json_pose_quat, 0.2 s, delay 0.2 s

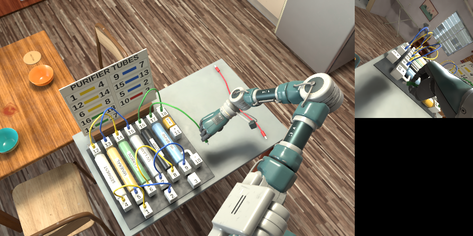R 328 -380 904, 25 19 -95, 34 90 26, 0, tips 15 36 123, 16 58 124, 7 45 63, -10 43 56, -22 41 51. Base. Camera 132 190 2092, 25 -43 -87, -87 -49 -1
{"arm": {"position": [0.328, -0.380, 0.904], "rotation": [0.104, 0.187, 0.970, 0.117], "gripper": 0.000, "thumb": [0.015, 0.036, 0.123], "index": [0.016, 0.058, 0.124], "middle": [0.007, 0.045, 0.063], "ring": [-0.010, 0.043, 0.056], "little": [-0.022, 0.041, 0.051]}, "base": [0.000, 0.000, 0.000]}

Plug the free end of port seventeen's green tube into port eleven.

{"arm": {"position": [0.365, -0.392, 0.924], "rotation": [0.228, 0.087, 0.963, 0.112], "thumb": [0.018, 0.056, 0.115], "index": [0.019, 0.039, 0.116], "little": [-0.021, 0.041, 0.051]}}
